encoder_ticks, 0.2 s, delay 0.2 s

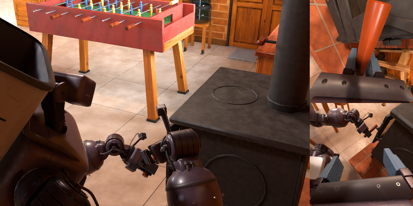R joints 77 37 -15 138 -98 85 -16, 530 -5 646, 0 83 -56, 96 16 24, 94. L joints 19 22 13 130 -141 61 35, 598 284 362, 74 -35 -58, 15 -75 64, 24. Torso joints 81. Camera 216 -876 1236, 29 85 -44, 95 -32 1
2919,2472,1874,3616,935,3013,1861,94,2269,2299,2195,3523,447,2739,2444,24,81

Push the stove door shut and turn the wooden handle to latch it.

2917,2472,1874,3615,935,3012,1859,94,2312,2246,2162,3515,347,2756,2489,0,82
